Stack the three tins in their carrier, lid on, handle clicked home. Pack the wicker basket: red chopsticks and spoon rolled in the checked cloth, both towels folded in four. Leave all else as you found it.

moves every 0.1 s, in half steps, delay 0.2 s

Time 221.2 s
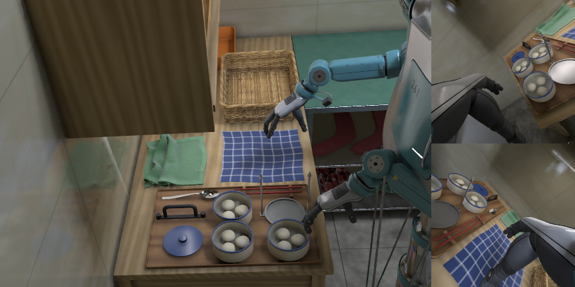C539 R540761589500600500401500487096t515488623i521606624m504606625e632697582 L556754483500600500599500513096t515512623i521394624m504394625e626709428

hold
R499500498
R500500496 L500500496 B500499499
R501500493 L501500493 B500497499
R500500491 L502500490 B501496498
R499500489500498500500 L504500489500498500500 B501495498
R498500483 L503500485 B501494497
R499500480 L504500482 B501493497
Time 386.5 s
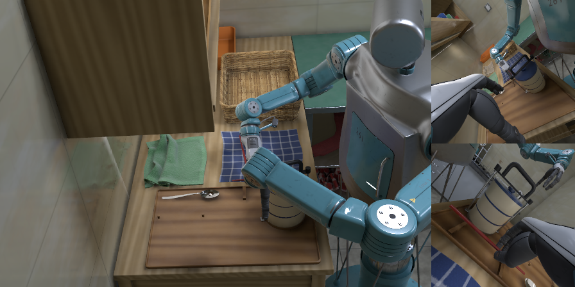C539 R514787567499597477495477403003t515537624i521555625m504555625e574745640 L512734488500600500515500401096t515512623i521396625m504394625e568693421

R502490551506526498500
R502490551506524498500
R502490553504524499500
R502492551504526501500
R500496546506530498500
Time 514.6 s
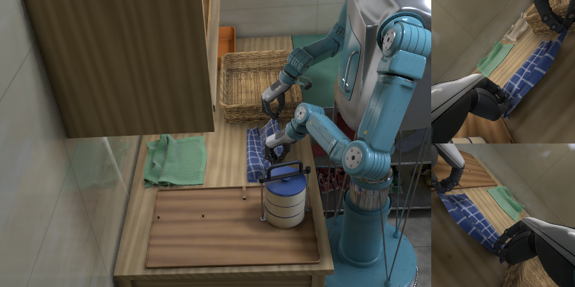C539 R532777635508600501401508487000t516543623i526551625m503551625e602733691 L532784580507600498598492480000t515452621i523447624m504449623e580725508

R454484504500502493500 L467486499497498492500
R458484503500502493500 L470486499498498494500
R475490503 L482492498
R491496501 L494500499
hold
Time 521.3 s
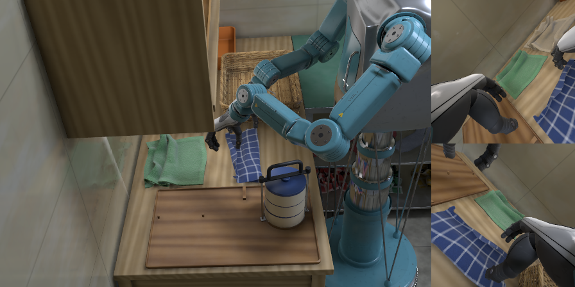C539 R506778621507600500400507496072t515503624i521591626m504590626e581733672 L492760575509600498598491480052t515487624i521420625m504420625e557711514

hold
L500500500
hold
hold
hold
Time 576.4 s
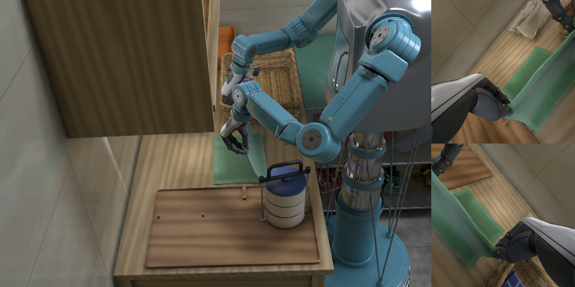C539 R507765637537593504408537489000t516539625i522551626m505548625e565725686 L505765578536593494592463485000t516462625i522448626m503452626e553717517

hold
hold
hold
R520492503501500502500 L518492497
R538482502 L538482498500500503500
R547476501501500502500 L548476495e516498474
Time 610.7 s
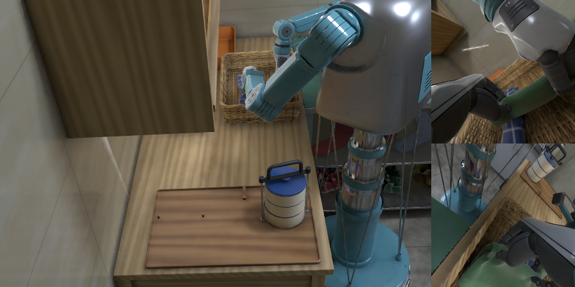C539 R547782685500595532481531407004t511539623i521557624m505560625e615712707 L518782685501594535515535407002t518458623i521440626m505442625e522724577

R499534481483500501500e496512486 L498534479483500501500e494494507
R499532481483500501500 L499532481485500500500e496496507
R501520488 L501520488490500499500e499498504
Le499500502
R500500500
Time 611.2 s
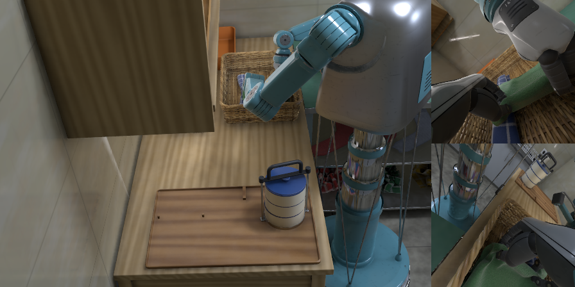C539 R547791679500598518481518404004t511539623i521557625m505560626e615716703 L518790679500598522514522403002t518458623i521440625m505442625e521723578

hold
hold
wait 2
R499500498498500499500t508531484i499480491m500487494 L499502498t502470484i499523489m500510495
R500498494496500499500t506516494i500489496m499493497 L500502494498500501500t500485494i499514495m500505498
R500498494496500501500t504498500i499501500m499499499 L498500491496500501500t498504500i501502499m500498500
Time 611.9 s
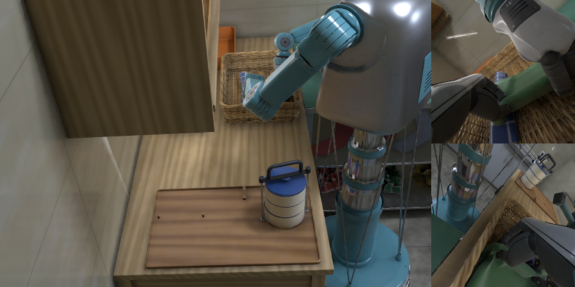C539 R547791678500598518481518404004t511539623i521557625m505560626e615716703 L518791679500598521514521403002t518458623i521440625m505442625e521723578

R500498494496500501500t502495501i498503501m499500500 L498498493496498499500t498507501i501500500m500498501
R500498494t504490500i498508500m500505499 L500498494496498499500t497513501i501495500m500493501
R500498494496500499500t503494501i499504500m500501500 L500500494496500501500t498507500i500498500m500497500
R500498494t503490500i499508499m500506499 L500500494496500501500t498511500i500493500m500492500
R500496494496500501500t500497500i500502500m500502500 L500498494496500499500t500502500i500498500m500496500
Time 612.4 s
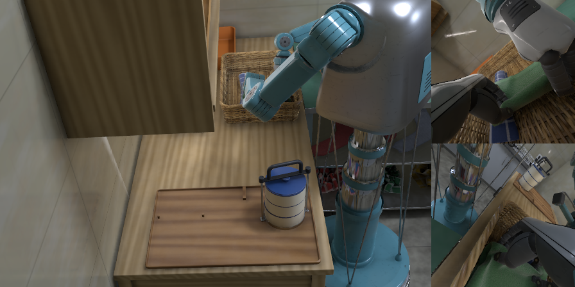C539 R547790676500599515481515403016t515531624i521563625m504563625e615716702 L518790677500598518515518403017t515469625i521438625m504437626e520723577

R498492491494500500500t499495500i500505500m500506500 L498494491496500499500t500504500i500494500m500491500
R499490489494500500500t499499500i500502500m500503500 L499490489494500500500t501500500i500498500m500495500
R498490487494500500500t499497500i500504500m500505500 L499488489492500500500t500503500i500495500m500493499
R499488489494500500500i500502500m500502500 L499486489492500500500t500502500i500498500m500497499
R500478494494500500500t500497500i500503500m500503500 L498478493494500500500t500503500i500497500m500496500
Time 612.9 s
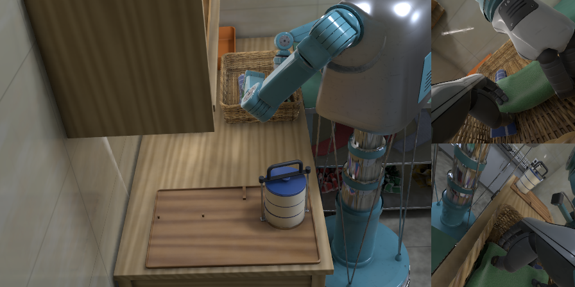C539 R547789674500599510481510402029t515525624i521569625m504569625e615716702 L517789674500599513515513402030t515475625i521432626m504428625e518722575

R498470499494500500500t500497500 L499470498496500501500t500503500i500497500m500500501
R498466501i500502500m500502500 L499466502496500501500m500501501
R499464502496500499500t500497500i500502500m500502500 L499464502496500499500t500503500i500497500
R501454502m500502500 L499454502496500499500
R499444502t500498500i500502500m500503500 L499444502t500503500i500498500m500499500
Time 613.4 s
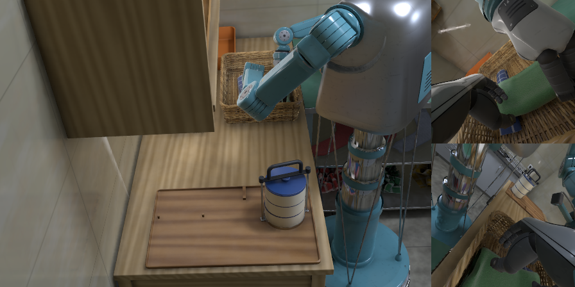C539 R547782673499600505481505402036t515521624i521572625m504572625e616715705 L517782673500600508515508401037t515478625i521427626m504426626e515719575

R499438502i500502500m500502500 L499438504e477476500
R499438502t500498500i500502500m500502500 L501438502i500498500m500498500
R499438502i500502500 L501438502t501502500
R501444502 L499442502
R499464502 L499462502
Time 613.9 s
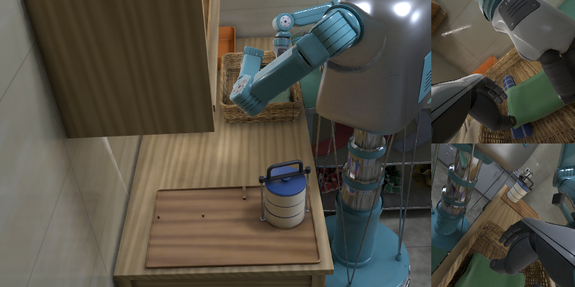C539 R547767673500600504480504402042t515519624i521575625m504576625e617710709 L517767674500600507515507401042t515481625i521424626m504424626e510714575

R500486500
hold
hold
hold
R498500506499514502500t500497500i500502500m500502500 L475500485500486500500
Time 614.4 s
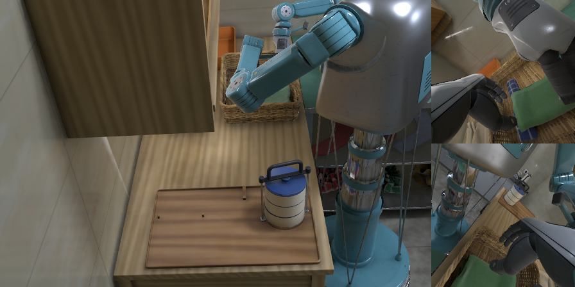C539 R547760673500600504480504402043t515518624i521576625m504576625e617708711 L517760674500600507515507401044t515483625i521424626m504424626e509712575

R499498512499528502500 L451500469498472499500
R500498515498534499500 L440500462498468499500
R498498514498534499500e528498512 L442500464498468501500
R497498516499534502500 L440502464498466501500
R499496516499536502500 L440502464498466499500
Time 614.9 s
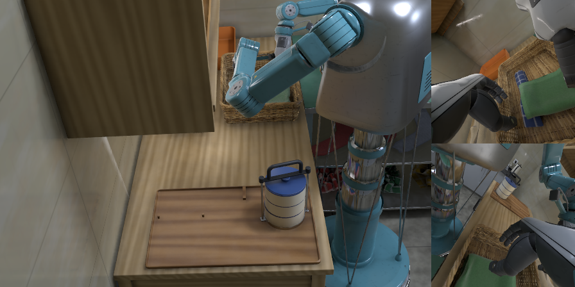C539 R546760676500600503459503409048t515515624i521578625m504578625e622708713 L506760667499600505536506407044t515483625i521424626m504424626e508713569

R500496515500536500500 L440500462498466499500
R498498514500534500500 L440500464498466501500t500501500i500499500m500499500e495494482
R496496513499534502500 L437512467499468502500
R498498514499534502500 L435522473501468502500
R500498515500534500500 L435528473501468504500
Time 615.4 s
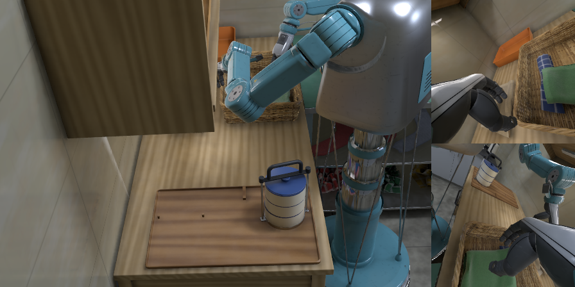C539 R546759680500600503432502427048t515515624i521578625m504578625e629709714 L489761657497600504563505422045t515483624i521423626m504423626e508713563

R499496516500534500500 L434526475503468505500
R497496516499534502500 L434528475503470505500
R498498514499534502500 L438530476503472503500
R500498515500534500500 L454542485503480503500
R497496516500534500500 L474554497501490502500
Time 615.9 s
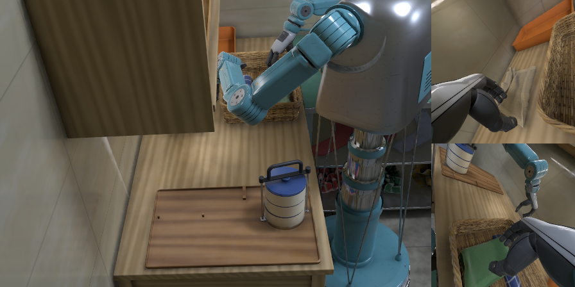C539 R546758684501600502413502451048t515515624i521578625m504578625e635710714 L472769651493600504582508443046t515483624i521423626m504423626e510715563

R498496514499534502500 L485562502
R498498514499534502500 L486562504500498500500e511510526
R500498515500534500500 L487562502500496500500e511508528
R498498514498534499500 L487556502
R498496514500536500500 L493536502
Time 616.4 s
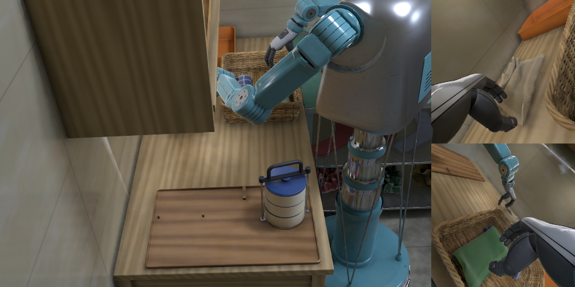C539 R545757688501600502402501481048t515515624i521578625m504578625e638713712 L466784650493600504585509448046t515483624i521423626m504423626e513718569

R500496515500536500500 L498514501
R501496513499534502500
R498498514499534502500
R498498514500534500500
R498498514500534500500
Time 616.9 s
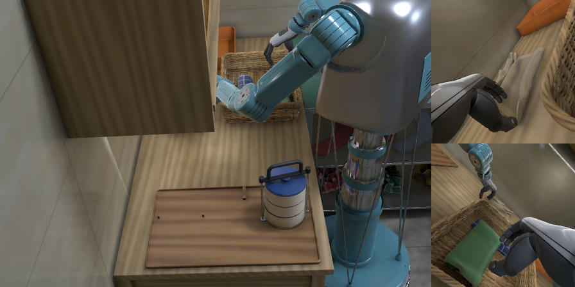C539 R545756692500600500401500514048t515515624i521578625m504578625e638717709 L465789651493600505585509448046t515483624i521423626m504423626e515719571

R497496516500534500500
R498496514500534500500
R498496514500534500500
R499498512500532500500
R500500508500520500500
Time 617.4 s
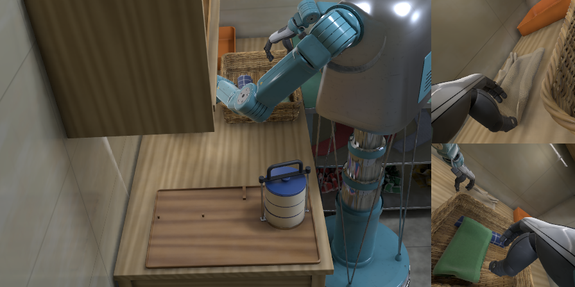C539 R544755696500600500410500544048t515515624i521578625m504578625e636720705 L465789651493600505585509448046t515483624i521423626m504423626e515719571

hold
hold
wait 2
L499514502
L499526504
L498534506
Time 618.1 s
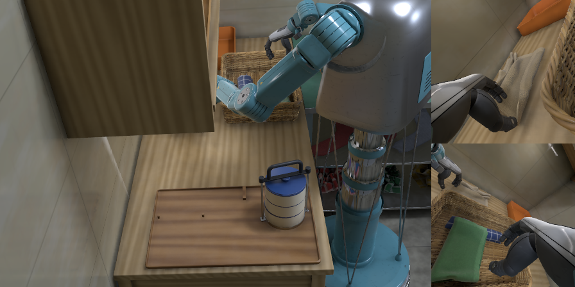C539 R544755697500600500414500551048t515515624i521578625m504578625e635721703 L465789651492600505585509448046t515483624i521423626m504423626e515719572

L498532506
L499524504
L499516502
L500512500
L500510500
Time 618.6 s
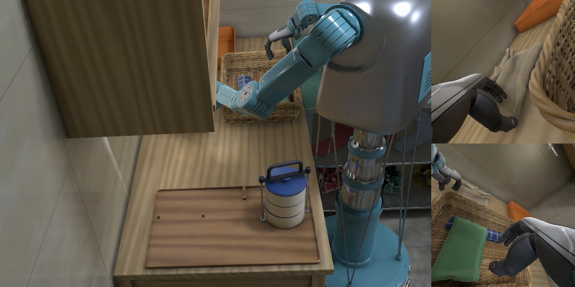C539 R544755697500600500414500551048t515515624i521578625m504578625e635721703 L465797652493600504585509448046t515483624i521423626m504423626e517720577

hold
R499500502 L501508498
L501508498
hold
Lt501498500i500502500m500502500
Lt501495499i500504499m500502499
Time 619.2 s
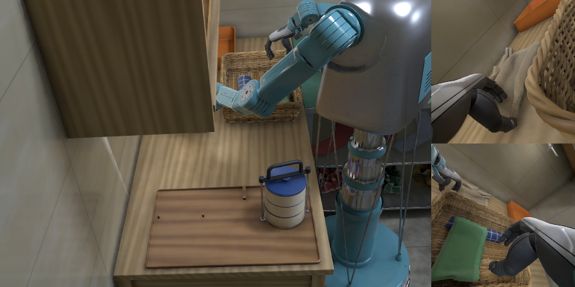C539 R544755697500600500414500551048t515515624i521578625m504578625e635721703 L465797652493600504585508448045t514484624i521423626m504423626e518720578

L503508497t501498500i500502500m500503500
L504508495t501494500i500504500m500502500
L504506495t502484498i499510499m500506499
L504506495t501497501i500503500m500503500
Lt501493499i500505499m500504499
L503504497t500503501i500498500m500501500
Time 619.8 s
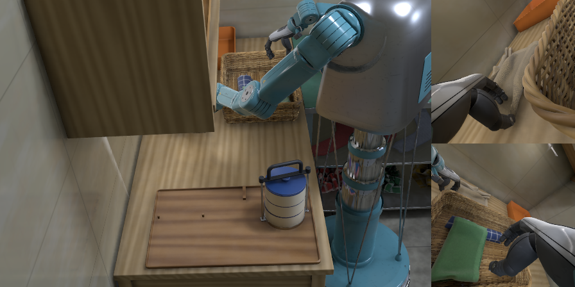C539 R544755697500600500414500551048t515515624i521578625m504578625e635721703 L466798652493600504585508448027t515473623i521432625m504429625e518721577

L504506495t501496499i500504499m500502499
L504504495t502484495i500512497m500506498
Lt503472489i499521494m500510497
L503504497t503471488i499520493m500511497
L504502499t502479491i499515495m500509498
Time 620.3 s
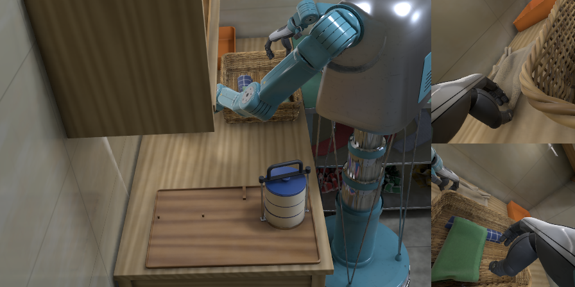C539 R544755697500600500414500551048t515515624i521578625m504578625e635721703 L467798651493600504585509448005t517459619i521443622m504436623e518721576

L505500497i500516494m500507499
Lt502480490i500518493m501506499
L503502497t502482492i499517494
L504502499t501487495i497514496m500503500
L505502497t500488496i497512496
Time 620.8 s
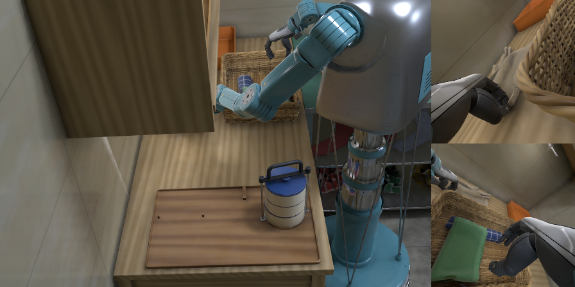C539 R544755697500600500414500551048t515515624i521578625m504578625e635721703 L467798650492600505585509448000t517456620i523443624m505444622e518722575

L503502497t502487495i499514495m500504500
L503502497t502488495i500513495
L503502497t502485494i499515494m500505499
L504504495t503480491i498518492m500506497
L504504495t503476488i498521491m500508497
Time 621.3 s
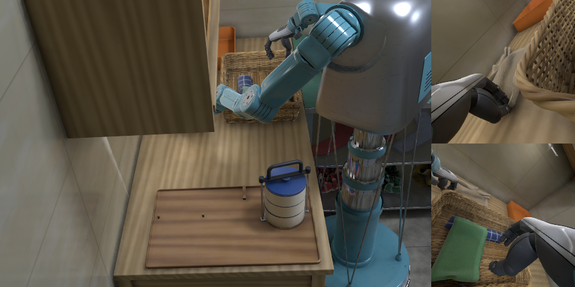C539 R544755697500600500414500551048t515515624i521578625m504578625e635721703 L468798650492600505585509448000t516456621i522443625m504445624e519722574

L504504495t504473486i499524489m501509496
L503504497t505473485i500525488
Lt504472484i499525488m501509496
L502504499t504471484i497526488
hold
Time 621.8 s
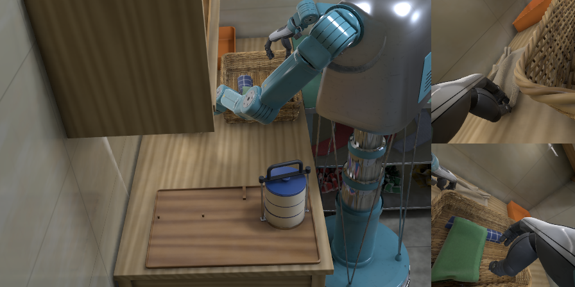C539 R544755697500600500414500551048t515515624i521578625m504578625e635721703 L469798650492600505585509448000t516456622i522443625m504448623e519722573

Li498526487m500508496
Lt504470483i497527487
hold
Lt504470483
Lt504476486m501503499
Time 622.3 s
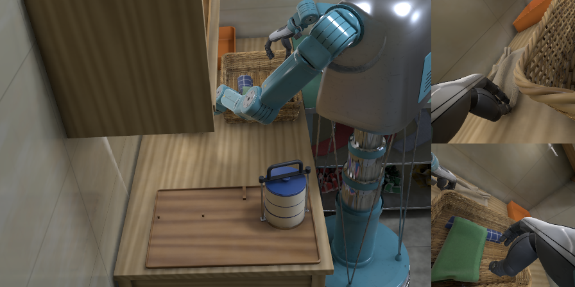C539 R544755697500600500414500551048t515515624i521578625m504578625e635721703 L469798650492600505585509448000t516449620i521447625m504454620e519722572

Lt505478487
hold
hold
Lm500499502
hold
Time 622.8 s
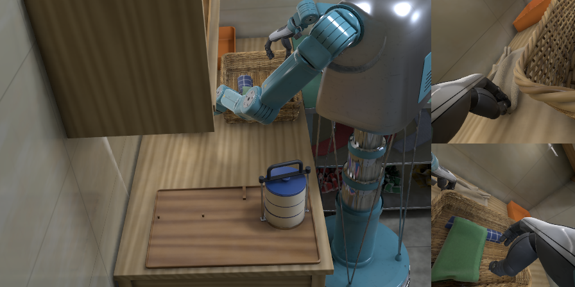C539 R544755697500600500414500551048t515515624i521578625m504578625e635721703 L469798649492600505585509448000t515448620i522448625m505458618e519722572

hold
L501496502t504485491i497518491m500495503
L501486502t502502500i499505497m499489506
L499480504t500515504i499496500m499484507
L499480504t500515505m499486507
L498484506t499520505i499494500m499482507
L498492506500502500500t499521504i500489500m500483504
L498496506500506500500t500519501i499484500m500483501
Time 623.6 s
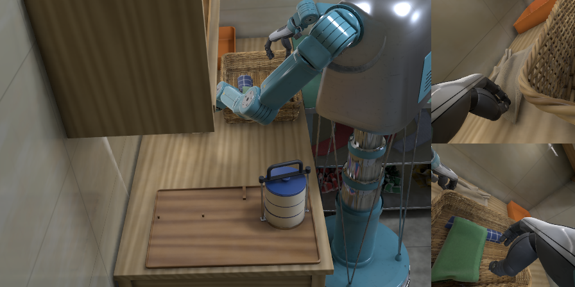C539 R544755697500600500414500551048t515515624i521578625m504578625e635721703 L469794650493600505585509448000t516457622i522443625m504446623e518722571

L501498504500506500500t500519500i499482500m500482500
L499498504500504500500t500517500i499483500m500484500
L500498506500504500500i500489500m500489500
L500498506500506500500
L501498504
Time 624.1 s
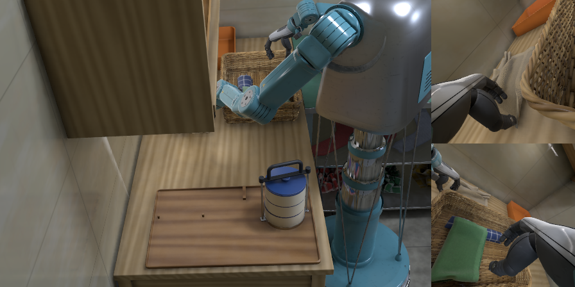C539 R544755697500600500414500551048t515515624i521578625m504578625e635721703 L469793651493600505583509445050t515485625i521420625m504420625e517721572

L501498504500504500500
L501498504500504500500
L500498506500506500500
L501498504500506500500
L501498504500504500500
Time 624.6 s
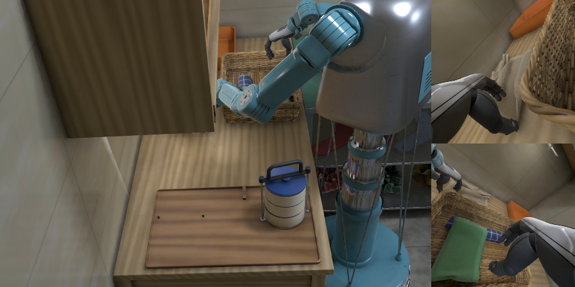C539 R544755697500600500414500551048t515515624i521578625m504578625e635721703 L469793653493600505581509441057t515489625i521417625m504417625e516720572

L500496506500504500500
L500496506500504500500
L501498504500504500500
L499500502500504500500
hold
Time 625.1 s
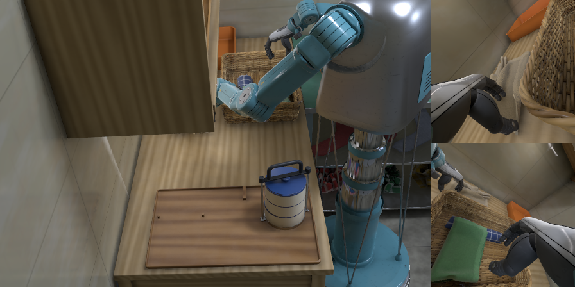C539 R544755697500600500414500551048t515515624i521578625m504578625e635721703 L470792654493600505578509438057t515489625i521417625m504417625e516720573

hold
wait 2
L502508501
L502518501
L501522502
L501520502
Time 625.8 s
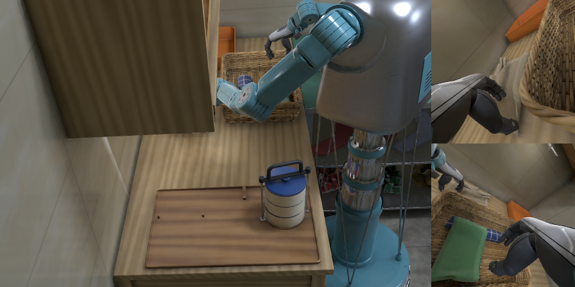C539 R544755697500600500414500551048t515515624i521578625m504578625e635721703 L470793655493600505577509437057t515489625i521417625m504417625e516720574

L501516502
L500514500
L500512500
L500510500
hold
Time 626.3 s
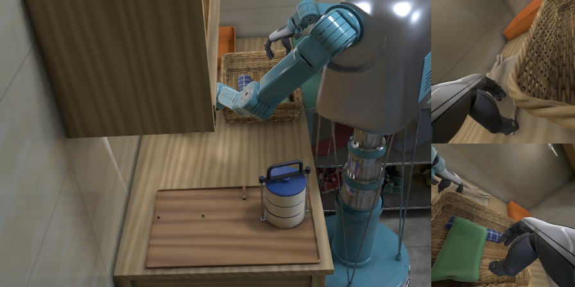C539 R544755697500600500414500551048t515515624i521578625m504578625e635721703 L470798655493600505577509437057t515489625i521417625m504417625e518721576

hold
Lt501496500i500502500m500501500
Lt501490500i500505500m500503500
Lt502481498i500511499m500506499
L498508499t503468494i499519497m500510498
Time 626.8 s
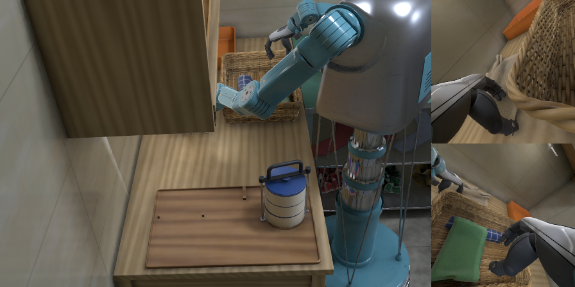C539 R544755697500600500414500551048t515515624i521578625m504578625e635721703 L470798655494600505577508437057t514489624i521418625m504417625e518721577

Lt501502500i500499500m500501500
Lt499514502
Lt499519503i501487502m500495502
Lt499515501i500494501m500498501
Lt499512500i500499500
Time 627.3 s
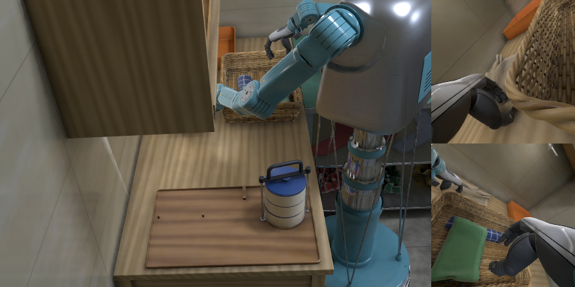C539 R544755697500600500414500551048t515515624i521578625m504578625e635721703 L469798656493600506577509437040t516478624i521423625m504422625e518721577

Lt499511500
Lt499510501
hold
Lt500497500i500502500m500502499
Lt501484498i500509499m500506499
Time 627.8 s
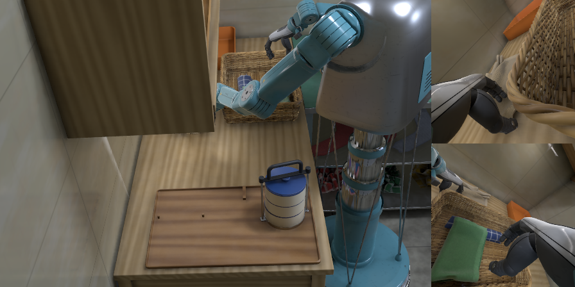C539 R544755697500600500414500551048t515515624i521578625m504578625e635721703 L469798656493600506577509437052t515487625i521421625m504420626e518720577

Lt502470494i500517497m500510498
L499508498t503463490i499521495m500511497
Lt500510501i500493501m500497500
Lt499522504i500484503m500492502
Lt498528505i501480503m500489503
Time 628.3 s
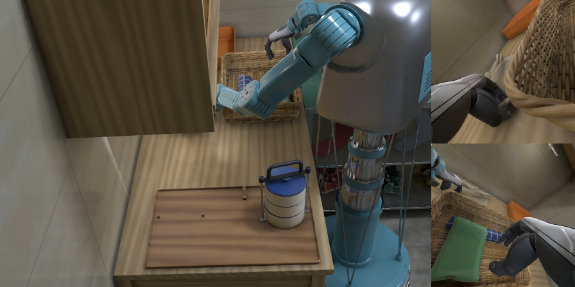C539 R544755697500600500414500551048t515515624i521578625m504578625e635721703 L469799655493600505577509437011t517460619i520437623m504431623e518721577

Li501488501m500495502
Lt499510501i501500500m500501500
Li500506500m500504500
L499506496t500494500i499504500m500503499
Lt501482497i499508499m500504498
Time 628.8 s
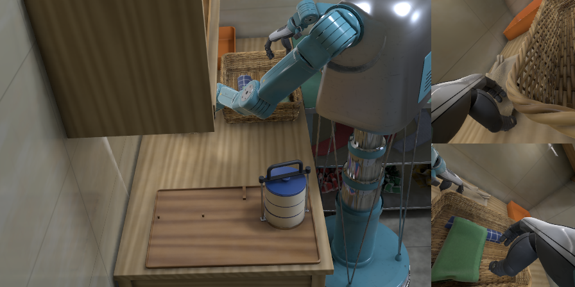C539 R544755697500600500414500551048t515515624i521578625m504578625e635721703 L469798656493600506577509437045t515482624i522421626m504423626e518721577

Lt502468492i499515497m500508497
L498506499t503464487i500521495m500511497
Lt502480493i500514497
Lt500497500i500504499m500506500
Lt499506504i500500501m500501501
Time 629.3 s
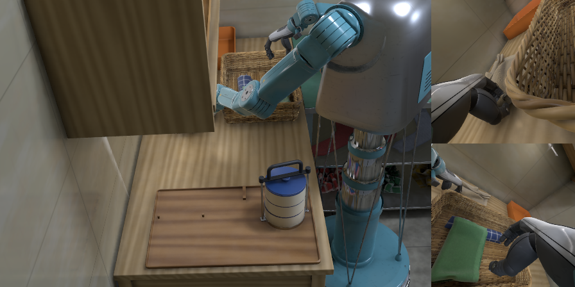C539 R544755697500600500414500551048t515515624i521578625m504578625e635721703 L469799655493600505577509437001t517451616i521436623m504434622e518721578

Lt499508504i500499500
Lt499514505i500497501m500496502
Lt499519504i500493501m500494502
Lt499519504i500493502m500493502
Li500494501m500494501
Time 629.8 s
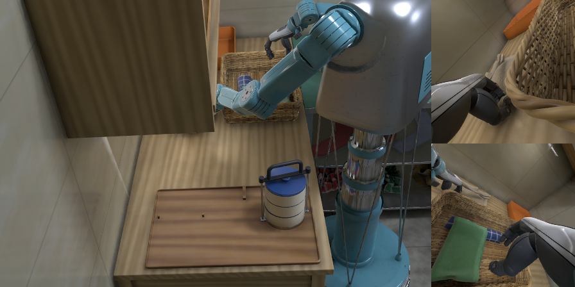C539 R544755697500600500414500551048t515515624i521578625m504578625e635721703 L469799655493600506577509437016t516465622i521434624m504433624e518721577

L498504499t500511501i500496501m500496501
Lt500510501i500499500m500499500
Lt500510501
Lt500510501
Lt500499500i500502500m500501500
Lt501487497i500508498m500504499
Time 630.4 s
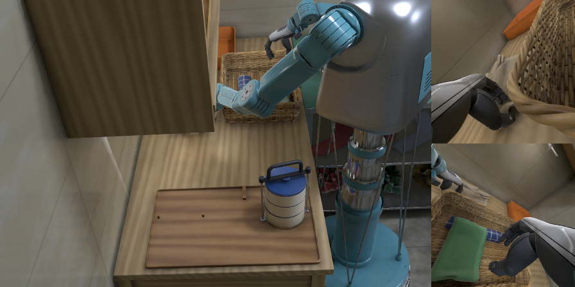C539 R544755697500600500414500551048t515515624i521578625m504578625e635721703 L469798656493600506577509437034t515477624i521428625m504428625e518720578

Lt502475493i500516496m500508498
Lt503468489i499519494m501510497
L499502502t502481494i499512497
Lt500496500i500504500m500503500
Lt500501501i500502500m500500501
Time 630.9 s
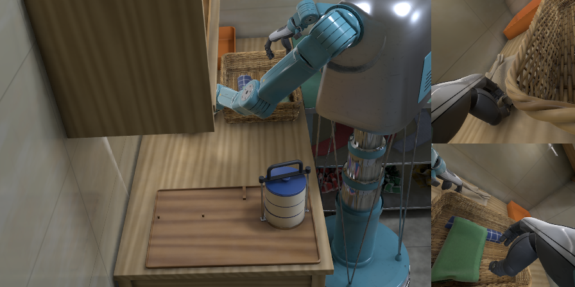C539 R544755697500600500414500551048t515515624i521578625m504578625e635721703 L469799656493600505577509437001t517456619i520441622m505438622e518721578

Lt499503501i500501500
Lt499506502i500499500m500498501
Lt499512504i500495502m500496502
Lt499515504i500492502m500495502
Li501492502m500495502
Lt500510501i501494501m499496501
